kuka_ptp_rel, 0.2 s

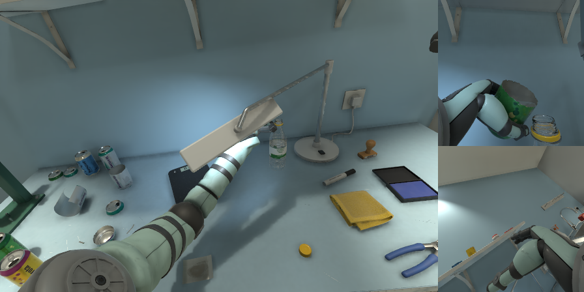R joints 82 21 -23 140 41 -101 156, 389 47 550, 26 96 13, 90 -29 33, 81, tips 13 -10 103, 18 89 104, 3 90 105. L joints 47 34 6 69 -12 -29 94, 759 451 212, 90 -8 -44, -36 -72 -60, 59, tips 12 -5 104, 18 -82 106, 3 -71 105. Torso joints 189. Camera 164 66 566, 54 63 -56, 69 -71 -14

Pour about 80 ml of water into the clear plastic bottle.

L: PTP_REL {A1 -0.04, A2 -0.03, A3 -0.29, A4 0.19, A5 -3.03, A6 0.98, A7 -0.96}
L: GRIP(44.2)
